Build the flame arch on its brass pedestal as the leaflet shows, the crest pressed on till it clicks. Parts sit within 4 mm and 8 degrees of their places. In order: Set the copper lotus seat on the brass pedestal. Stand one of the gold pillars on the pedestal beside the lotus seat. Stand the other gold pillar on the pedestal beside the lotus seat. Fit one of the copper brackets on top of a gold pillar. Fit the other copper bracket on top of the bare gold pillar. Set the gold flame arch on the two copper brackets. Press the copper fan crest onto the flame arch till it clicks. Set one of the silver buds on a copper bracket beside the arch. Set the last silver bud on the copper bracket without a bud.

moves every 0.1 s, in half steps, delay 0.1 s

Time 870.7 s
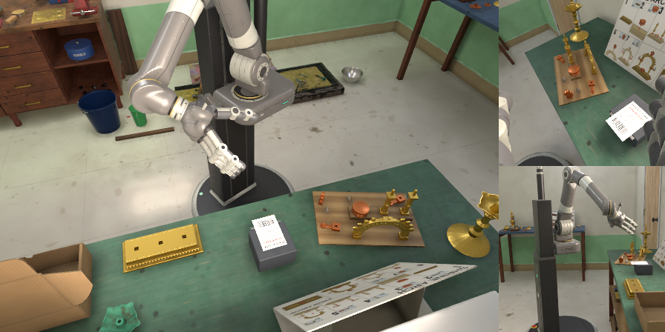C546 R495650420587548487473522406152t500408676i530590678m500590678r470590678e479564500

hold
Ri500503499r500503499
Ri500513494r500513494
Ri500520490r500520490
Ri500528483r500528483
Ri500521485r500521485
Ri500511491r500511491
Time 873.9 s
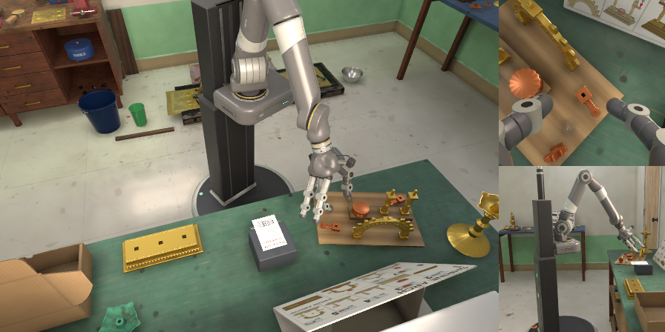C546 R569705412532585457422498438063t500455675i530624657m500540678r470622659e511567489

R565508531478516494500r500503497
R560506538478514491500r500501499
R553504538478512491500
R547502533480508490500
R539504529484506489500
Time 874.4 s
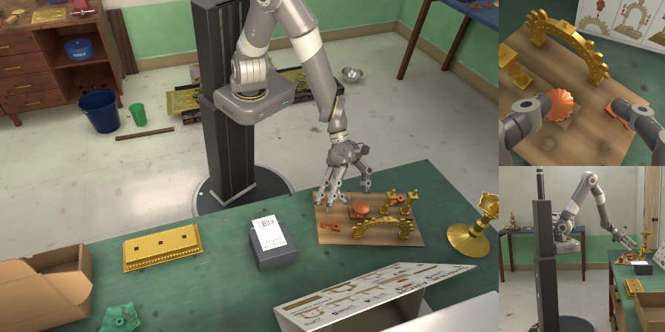C546 R585707421529572437413492451068t500454676i530624657m500544678r470625656e517571482

R527510520488504491500
R518518511491502494500
R511526502
R504520499
R502508499
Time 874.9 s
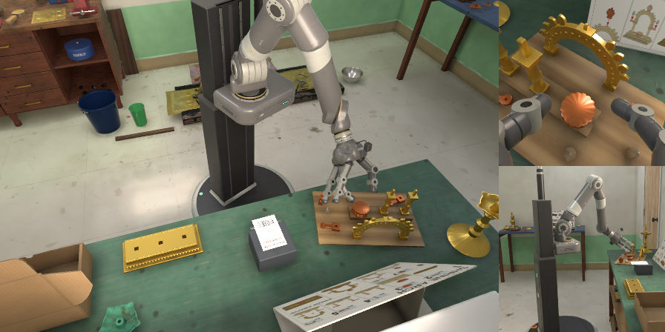C546 R592711424531565431412493454068t500454676i530624657m500544678r470625657e524578475

hold
hold
R499504498
R500516497
R501532494500502500500
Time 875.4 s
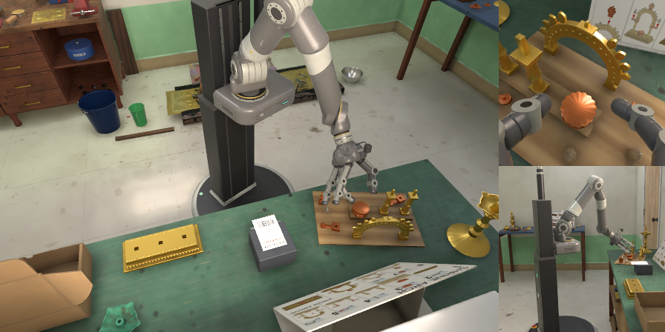C546 R592712424531565431412493454068t500454676i530624657m500544678r470625657e525579474

R504540492
R504540492
R502534493500502500500
R502528493e508528474
R502522496e503522478
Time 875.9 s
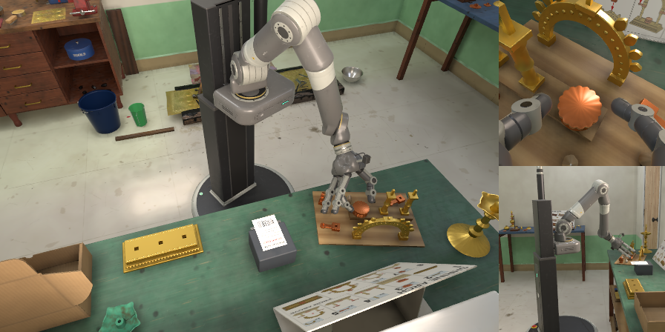C546 R593722422530565430411493455068t500454676i530624657m500544678r470625657e530587466

R500516497
R499510498
hold
hold
R500498500
hold
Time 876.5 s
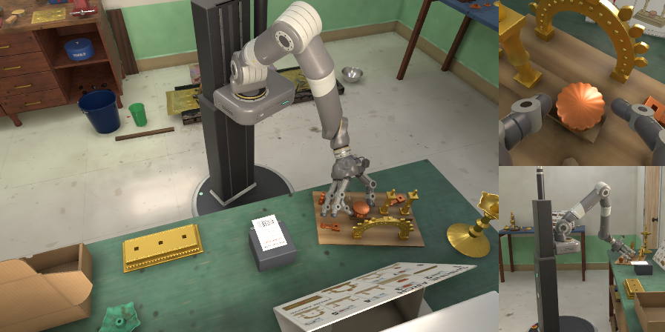C546 R593725421530565430411493455068t500454676i530624657m500544678r470625657e531591462

hold
Rt500508500m500492500
Rt500512500m500488500
R503498500t500512500m500489500
Rt500504500i500499502m500494499r500498502
Rt500507498i500497503m500487496r500493506
Rt500512496i500493506m500478493r500493506
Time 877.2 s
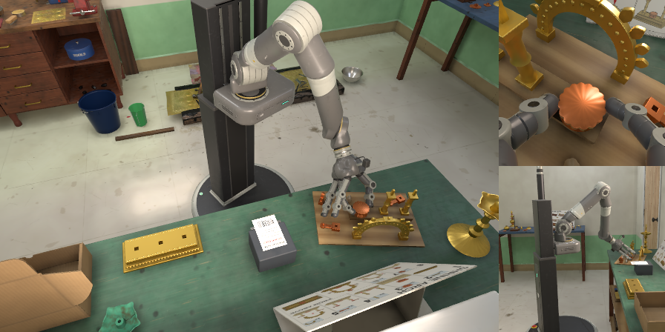C546 R593725421530565430411493455052t500462676i530625657m500537679r470625657e531591462

Rt500514496i500493506m500478493r500492506
Rt500517496i500492506m500476494r500492506
Ri500492506r500492506
Ri500492506r500492505
Ri500492505m500476493r500492505
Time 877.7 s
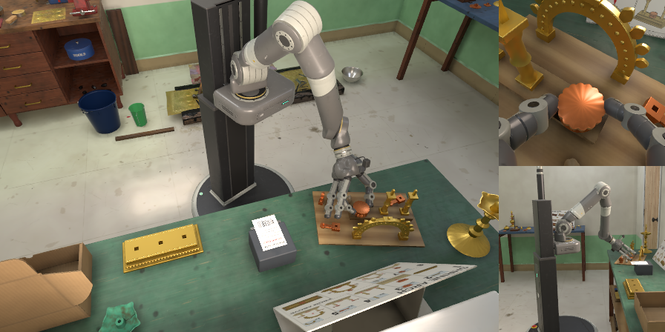C546 R593725421530565430411493455050t500462675i530614665m500535678r470613666e531591462

Ri500492505r500492505
Ri500492505r500492505
R498498501i500492505r500492504
R498494501i500493504
R500488500
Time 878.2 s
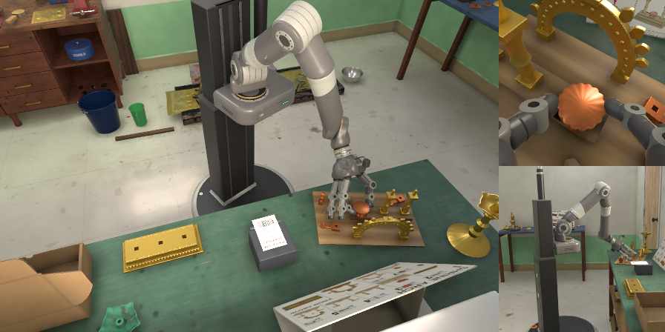C546 R593725421530565430411493455050t500462675i530603673m500535678r470601674e531591462

R500486500r500496502
R500484500
R500478500
R500470500
R498460501
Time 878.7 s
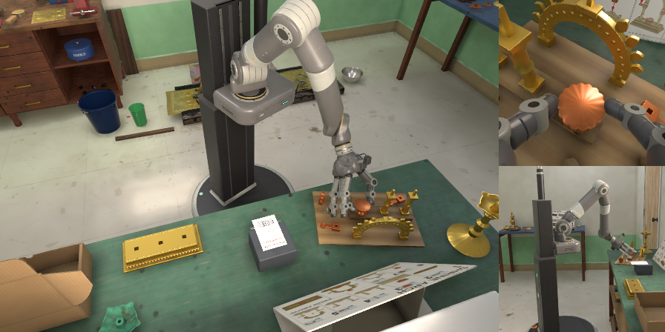C546 R593721421530565430411493455050t500462675i530598675m500535678r470595676e529587465

R497446500
R492432499
R475424496500506500500
R447426489500512500500
R421444484500518500500
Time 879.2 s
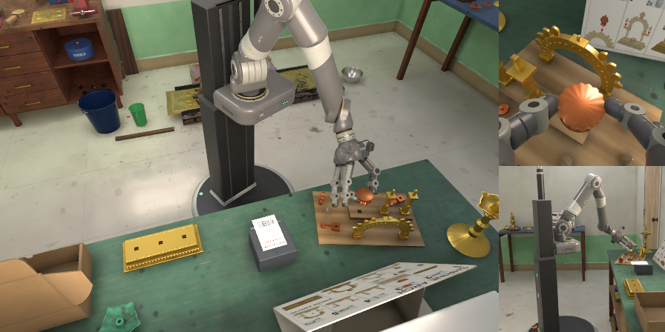C546 R590705421529565430410493457050t500462675i530598675m500535678r470594677e522574479

R402470478500522500500e461470544
R393490477500524500500e466482525
R391498477501526502500e471488519
R389498478500526503500e476490518
R388500476498526501500
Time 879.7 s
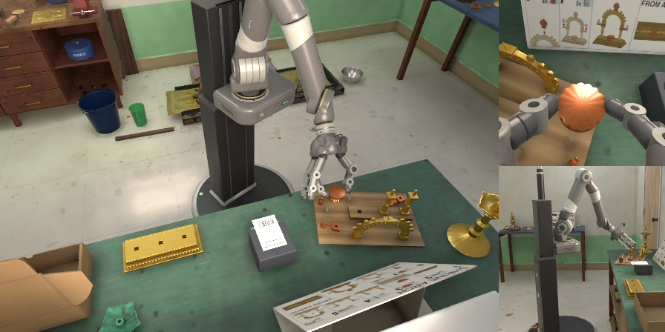C546 R563697415514566426403493476050t500462675i530598675m500535678r470594677e512566492

R388500476498526501500
R388500476500526500500
R391498477500524500500
R391500477500524503500
R391500477500526503500
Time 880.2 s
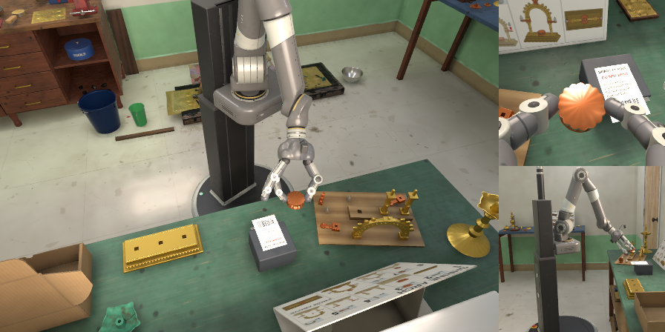C546 R531697409496565424400493499050t500462675i530598675m500535678r470594677e505564495

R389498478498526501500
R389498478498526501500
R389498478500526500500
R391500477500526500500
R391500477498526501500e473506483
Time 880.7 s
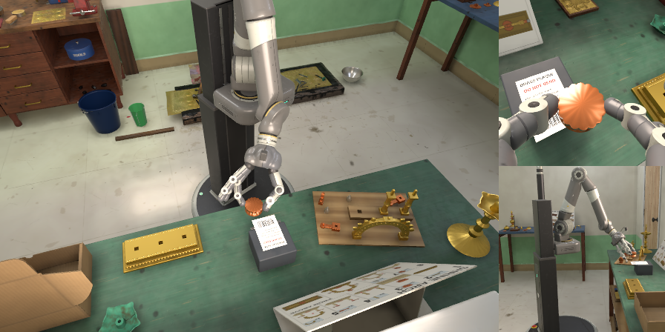C546 R500697403478565427403493523050t500462675i530598675m500535678r470594677e500564495

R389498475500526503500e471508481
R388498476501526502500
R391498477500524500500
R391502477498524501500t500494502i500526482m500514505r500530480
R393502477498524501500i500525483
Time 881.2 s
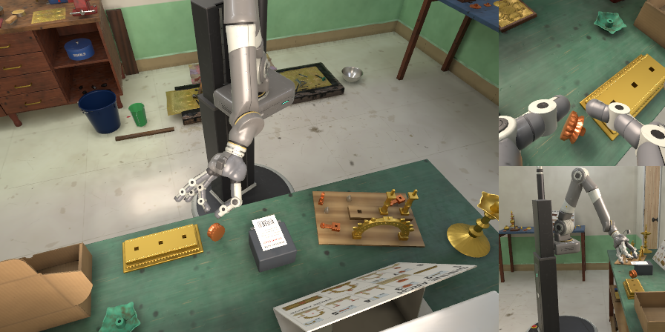C546 R468697396461565435411492546014t500476672i530598675m500513671r470594677e492566490

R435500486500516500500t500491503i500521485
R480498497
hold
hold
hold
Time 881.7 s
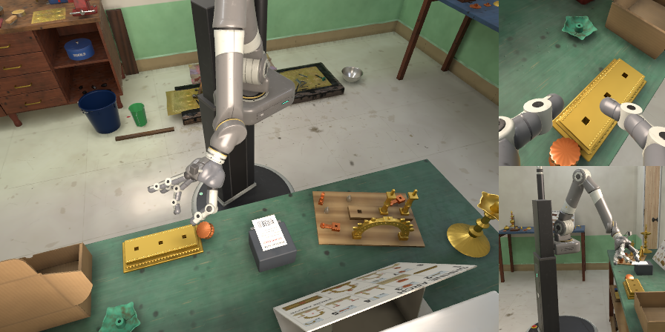C546 R453697394454565440417493556041t500467676i530625657m500531678r470624657e489568487

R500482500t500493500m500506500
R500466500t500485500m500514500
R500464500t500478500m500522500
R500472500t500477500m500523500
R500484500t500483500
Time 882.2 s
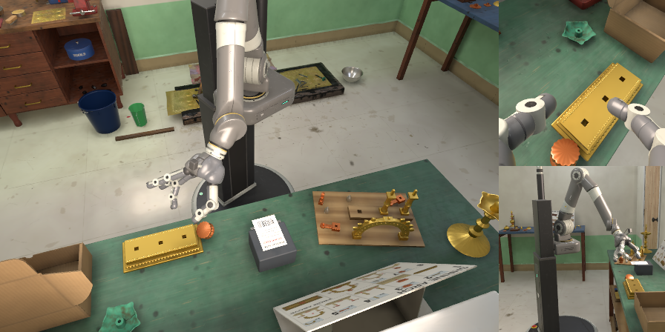C546 R453692394454565440417493556065t500455676i530625657m500544678r470624657e491566491

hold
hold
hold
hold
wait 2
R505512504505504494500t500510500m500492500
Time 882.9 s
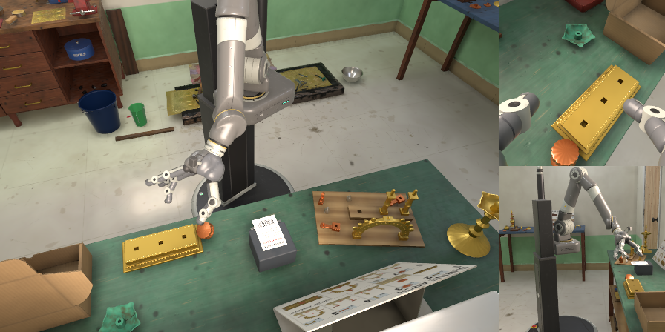C546 R453690394454565440417493556097t500439676i530625657m500559678r470624657e492565493

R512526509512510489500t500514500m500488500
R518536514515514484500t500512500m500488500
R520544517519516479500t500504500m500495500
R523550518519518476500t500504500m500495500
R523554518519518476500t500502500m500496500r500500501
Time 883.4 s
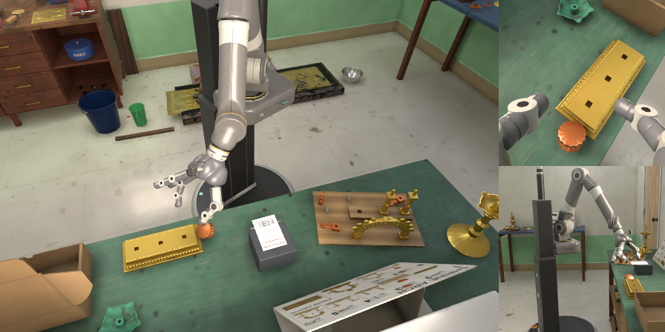C546 R457698397457576452423496563074t500450676i530625657m500548678r470624657e493566490

R521552515516514478500t500507499i500497502m500488498r500497503
R516548511513510480500t500502500i500500499m500496500r500500501
R509542508509506488500i500501499m500502500
R504532505504502495500m500505501
R502518503r500501499
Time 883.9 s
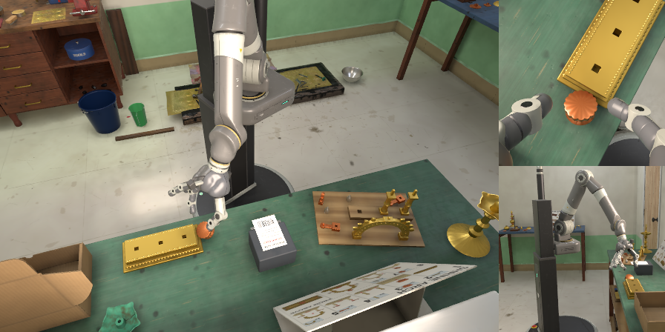C546 R462712401467589467430501572064t500454676i530624657m500541678r470623658e490570481

hold
hold
hold
R500516500500502500500
R500532500
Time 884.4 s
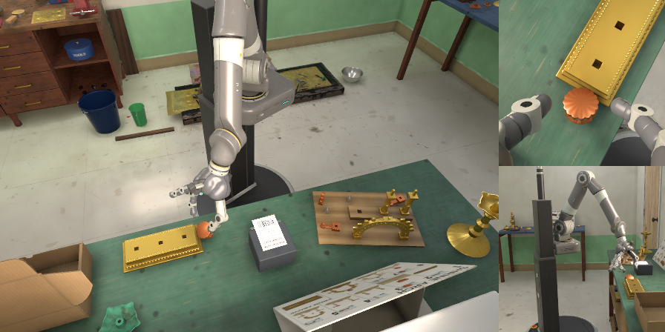C546 R462714401468589468431501572067t500453676i530625657m500544678r470624657e489571480

R500540497e502520469
R500540500
R498534501
R502528499
R500522500
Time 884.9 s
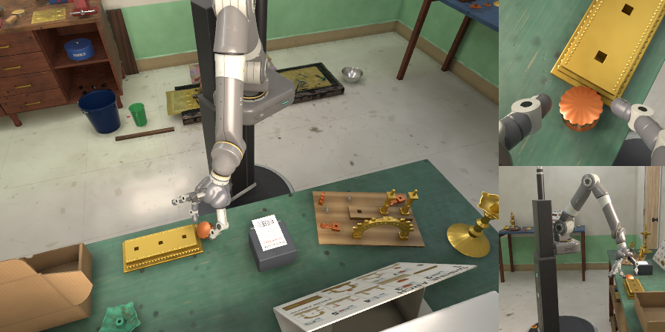C546 R462725401468589468431501573068t500453676i530625657m500544678r470624657e491576472

R501516502
R501508502
hold
hold
Rt500504500m500496500
Rt500512500m500488500
